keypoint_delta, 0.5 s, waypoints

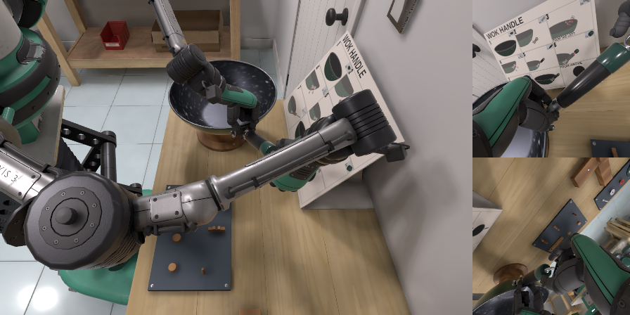R 74 423 338, -29 52 81, -34 73 -59, 19, tips 15 23 124, 15 71 125, 6 43 74, -10 41 64, -21 39 59. L 19 499 476, 10 98 -19, -92 1 -40, 0, tips 16 -38 123, 16 -54 125, 6 -45 63, -10 -44 55, -22 -42 50. Base. Camera 646, -1 78 62, 100 1 0

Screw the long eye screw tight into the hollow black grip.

R501500499472499490529498511t500500500i500500500m500500500r500499501l500500500 L501501501499500498499500498t502468484i507531482m500500500r500500500l500500500 B500500500
